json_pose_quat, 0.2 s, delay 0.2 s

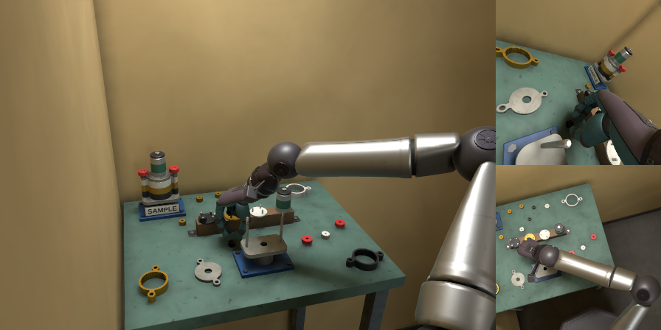R 566 75 39, 0 0 -100, 82 57 0, 15, tips 15 32 124, 24 62 125, 6 62 125, -10 40 66, -21 39 60. Base. Camera -135 406 585, 80 -42 -43, -45 -89 2
{"arm": {"position": [0.566, 0.075, 0.039], "rotation": [0.000, -0.462, -0.887, 0.001], "gripper": 0.015, "thumb": [0.015, 0.032, 0.124], "index": [0.024, 0.062, 0.125], "middle": [0.006, 0.062, 0.125], "ring": [-0.010, 0.040, 0.066], "little": [-0.021, 0.039, 0.060]}, "base": [0.000, 0.000, 0.000]}

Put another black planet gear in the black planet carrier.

{"arm": {"position": [0.567, 0.077, 0.019], "gripper": 0.016, "index": [0.024, 0.062, 0.126], "middle": [0.006, 0.061, 0.125], "ring": [-0.010, 0.040, 0.065], "little": [-0.021, 0.039, 0.059]}}
